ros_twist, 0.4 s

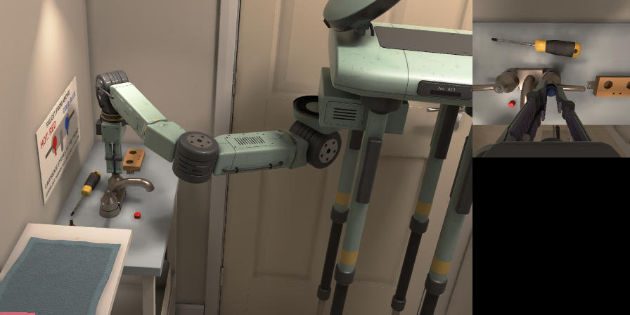R 768 -18 92, 0 0 -100, 9 -100 0, 16. Camera 331 1394 954, 6 -87 -49, -99 -10 6

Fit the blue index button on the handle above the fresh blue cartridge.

twist: {linear: {x: 0.000, y: 0.000, z: -0.030}, angular: {x: 0.00, y: 0.00, z: 0.00}}
gripper: {position: 0.000}
